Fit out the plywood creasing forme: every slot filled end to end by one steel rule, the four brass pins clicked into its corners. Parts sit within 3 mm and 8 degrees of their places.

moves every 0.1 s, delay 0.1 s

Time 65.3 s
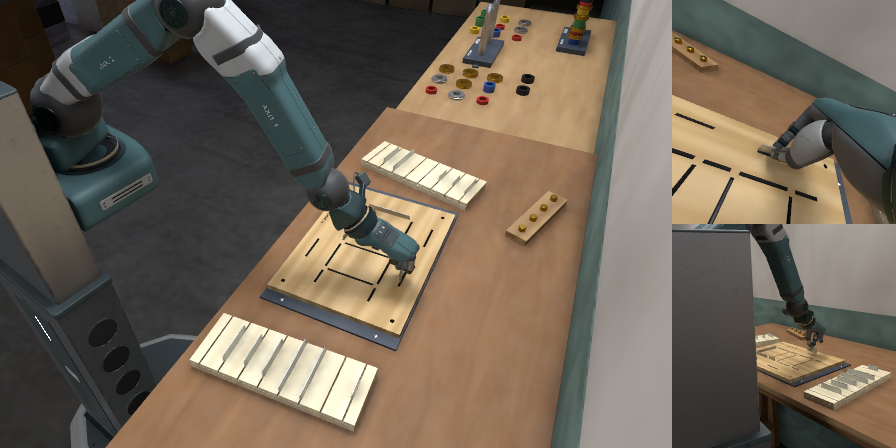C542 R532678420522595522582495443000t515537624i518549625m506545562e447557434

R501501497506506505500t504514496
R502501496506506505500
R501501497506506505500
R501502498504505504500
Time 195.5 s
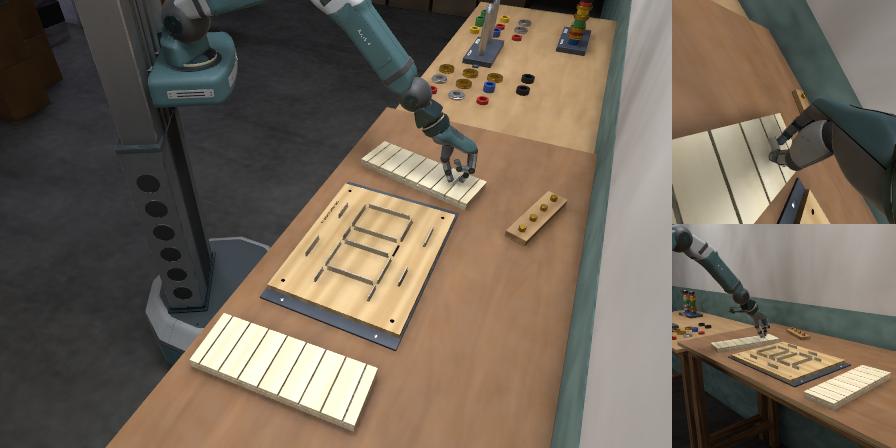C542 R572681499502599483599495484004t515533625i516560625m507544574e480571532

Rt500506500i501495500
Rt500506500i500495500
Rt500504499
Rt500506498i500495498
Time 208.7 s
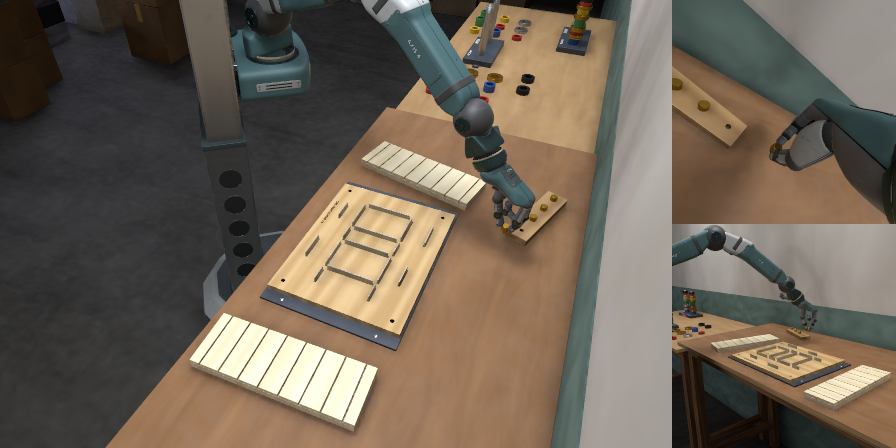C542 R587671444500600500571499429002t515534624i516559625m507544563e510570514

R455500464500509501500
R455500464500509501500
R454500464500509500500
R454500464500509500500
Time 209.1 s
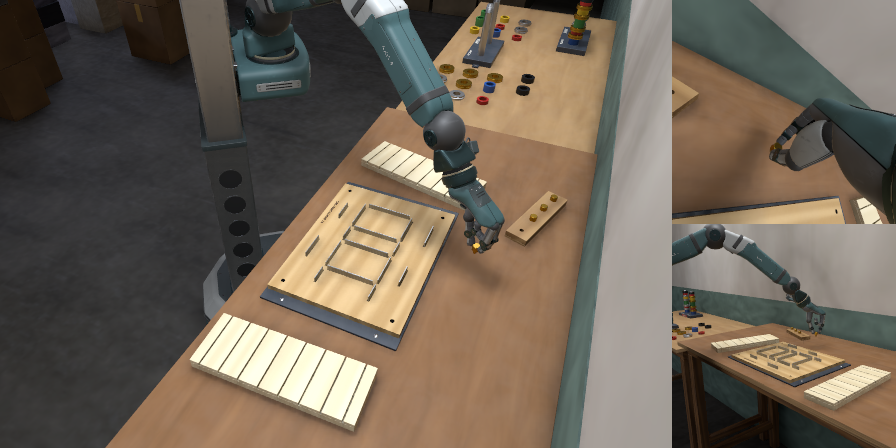C542 R568671429500600500561500420002t515534624i516559625m507544563e502569507

R455500464500509500500
R455500464500508500500
R455500464500508500500
R455500464500508500500
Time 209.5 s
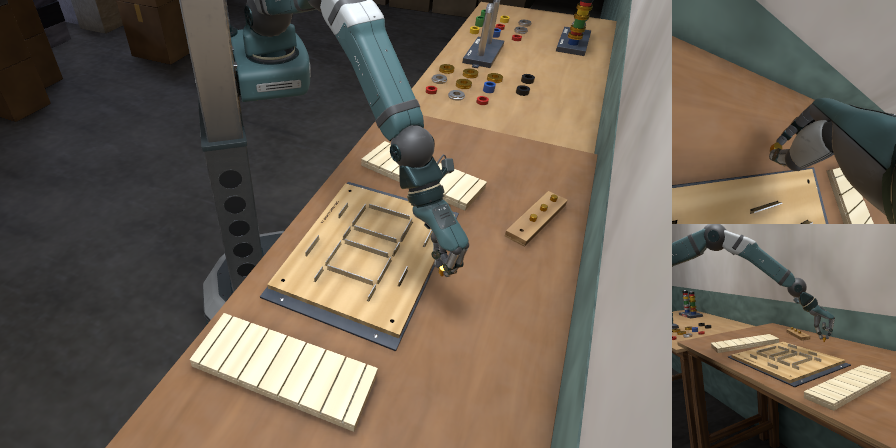C542 R547671412500600500548500412002t515534624i516559625m507544563e494571501

R456503466500508500500
R461508470499507500500
R469513476499506500500
R482516486
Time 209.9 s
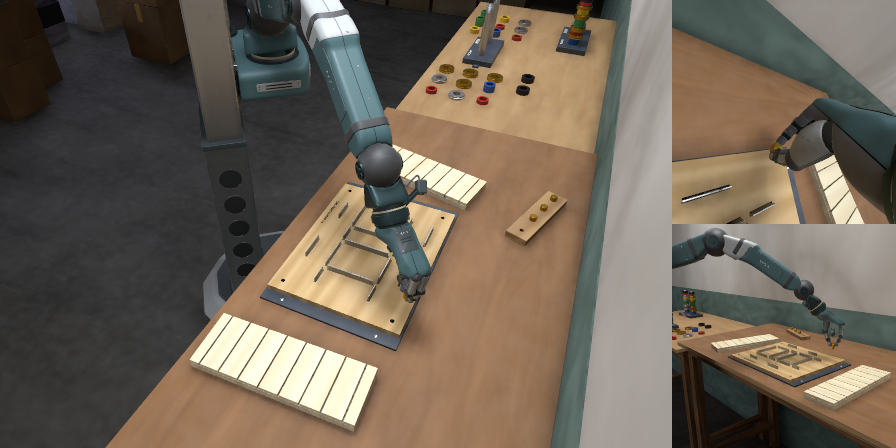C542 R530673398500600500537500407002t515534624i516559625m507544563e487577495

R492517494
R498511499
R499504500
hold
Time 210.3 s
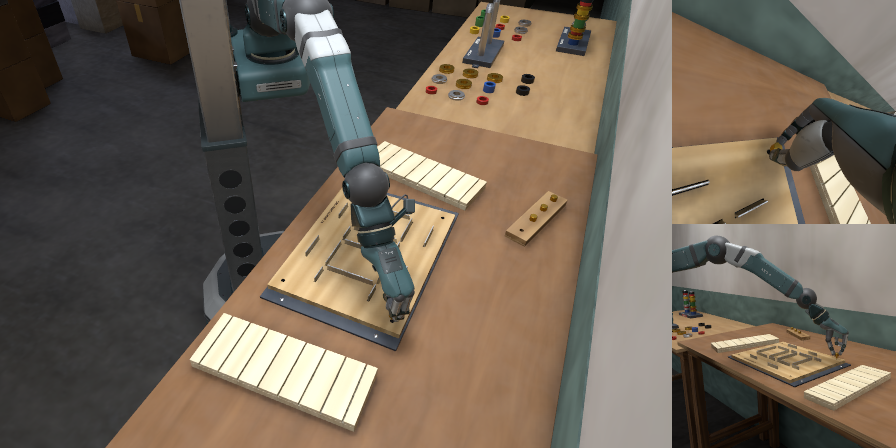C542 R525679394500600500535500406002t515534624i516559625m507544563e485583492

hold
R500500500
R500501500
R500502500
R500503500
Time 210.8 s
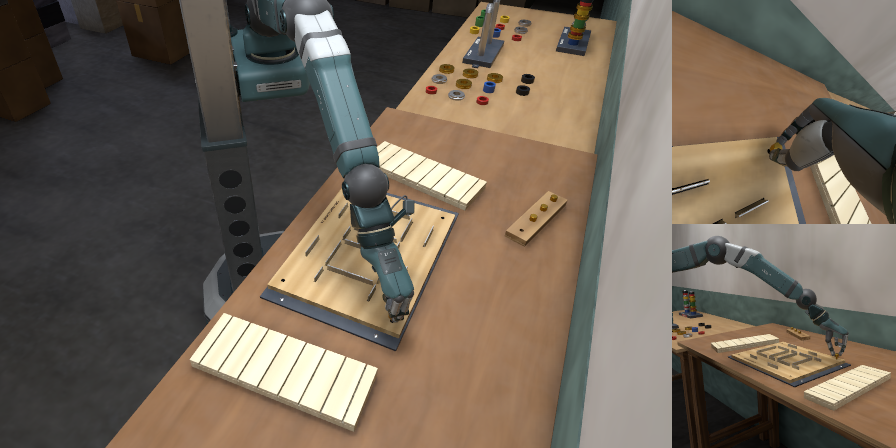C542 R525679394500600500535500406002t515534624i516559625m507544563e485583492

R500503500
R500504500
R500506500
R500508500
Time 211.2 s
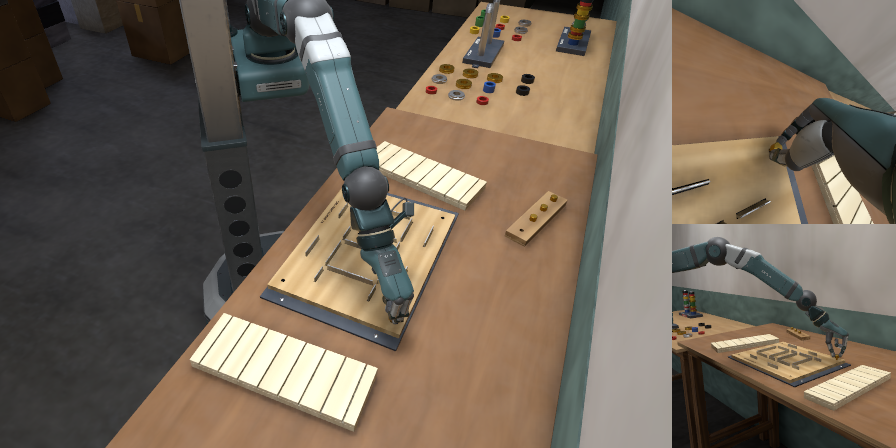C542 R525681394500600500535500406002t515534624i516559625m507544563e485584492

R500509500
R500510500
hold
R500507501
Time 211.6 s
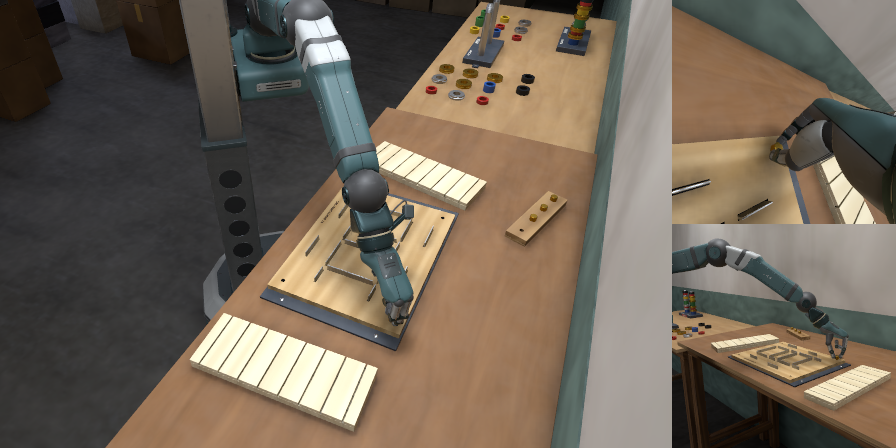C542 R525682394500600499535499406002t515534624i516559625m507544563e485585492

R500504501
R500501501
R500501501
hold
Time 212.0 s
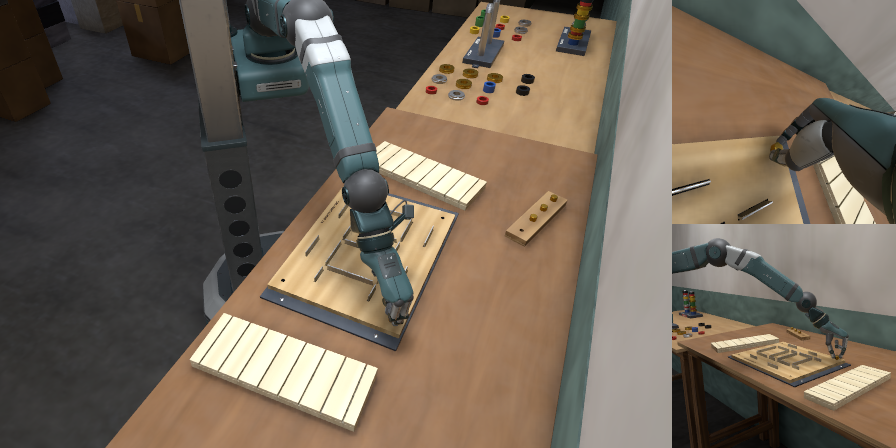C542 R525682394500600499535499406002t515534624i516559625m507544563e485585492

hold
Rt501509497i502491497
Rt499500500i500499500
Rt500498500i500502500
R500501500t500496500i499504500
Rt500496500
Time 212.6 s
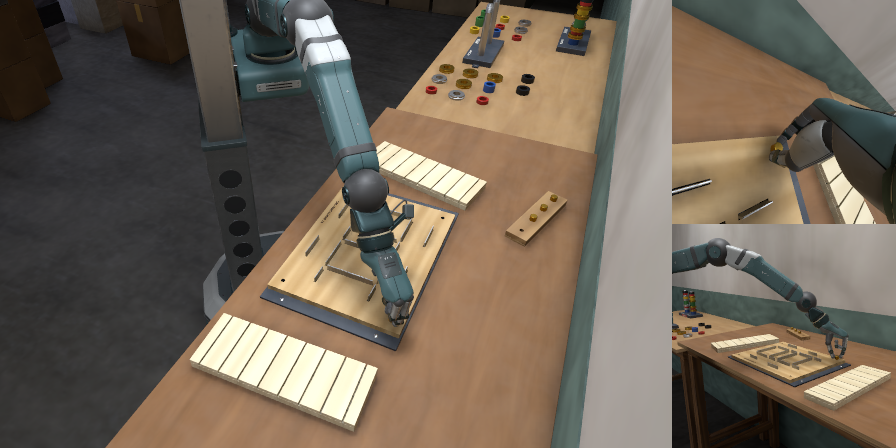C542 R525682394500600500535500406005t515533624i516561626m507544563e485585492

hold
Rm500500503
Ri500501500m500499504
R500497500m500498505
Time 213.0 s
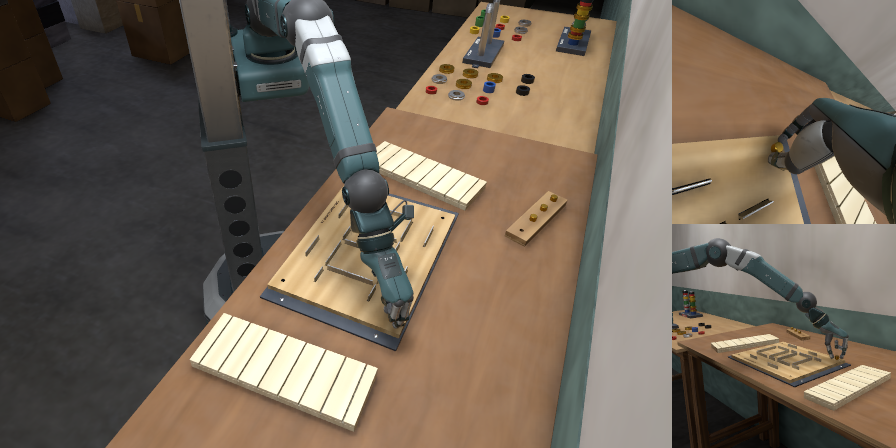C542 R525682394500600500535500406010t515529624i515564626m507544564e485585492

R500493500m500500506
R500491499
R502492496m500500504
R503495493m500500502
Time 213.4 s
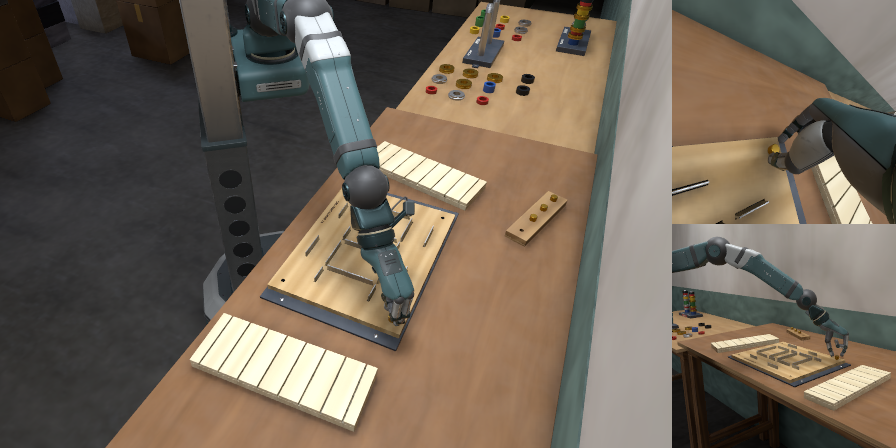C542 R525679394500600500535500406010t515529624i515565626m507543571e485584492

R504498490m500500502
R504500491m499500502
Rm499501502
hold
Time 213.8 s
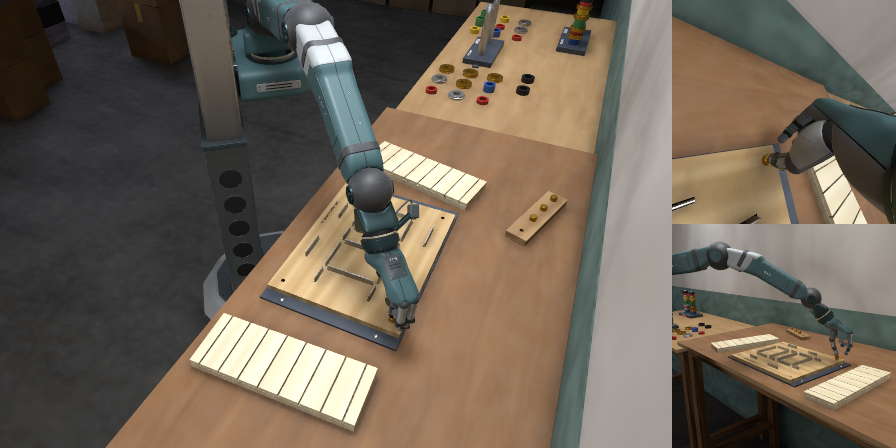C542 R526678390500600500535500406010t515529624i515565626m507543573e485588491

hold
R500500499
R500504499
R500517500
R500530501
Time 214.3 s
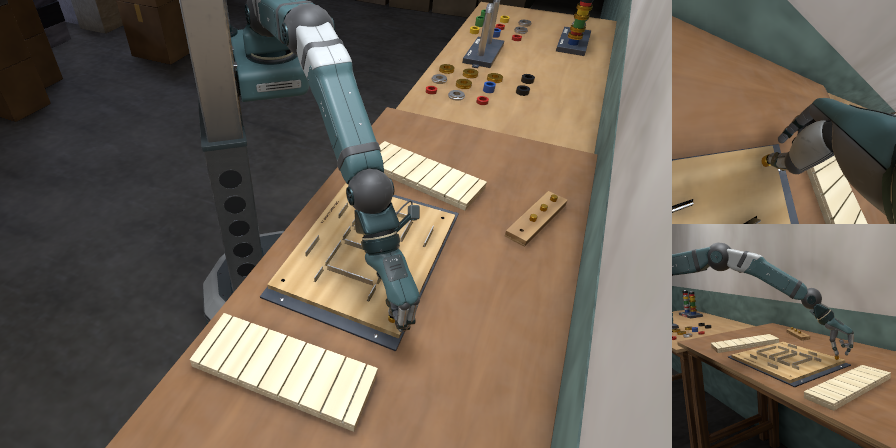C542 R526679390500600500535500406011t515529624i515565626m506544574e485589491

R499531501
R499526501
R499519501
R499510501
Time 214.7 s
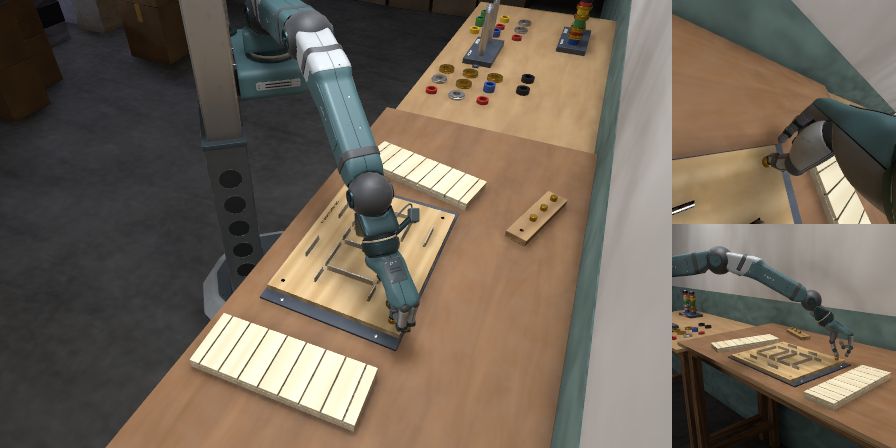C542 R527680390500600499534499406011t515529624i515565626m506544574e486592490

R499501500
R499492499
R499491499t500498501
hold
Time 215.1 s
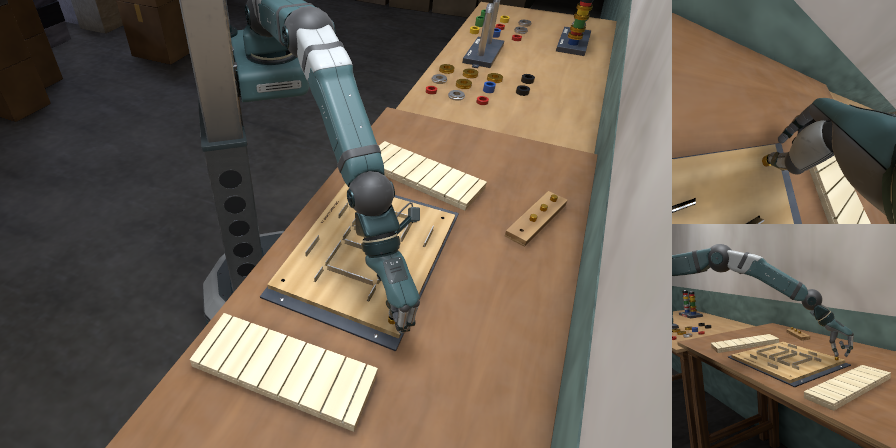C542 R527679390500600501535501406010t515529624i515565626m506544574e486589491

hold
R500500500
hold
R501498501t500498500i500502500
